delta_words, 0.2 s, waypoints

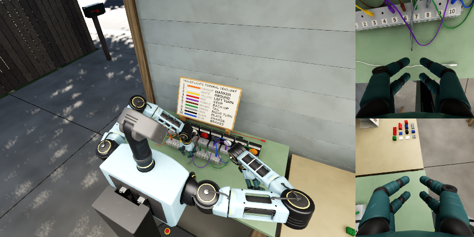R 326 874 461, 51 79 -33, -57 2 -82, 19, tips 19 -18 131, 19 18 131, -19 18 131, -19 -18 131. L -18 970 755, 0 99 11, 81 6 -58, 19, tips 19 17 131, 19 -17 131, -19 -17 131, -19 17 131. Base. Camera 1154, -6 66 75, 100 9 0

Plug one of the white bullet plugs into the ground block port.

R left 1 down 14 away 4 tipnear 3 ccw 1 tipright 4 close 1t500501500i500499500m500500500r500499500 L left 21 down 3 away 18 tipaway 6 ccw 10 tipright 1 open 1t500500500i500500500m500500500r500500500
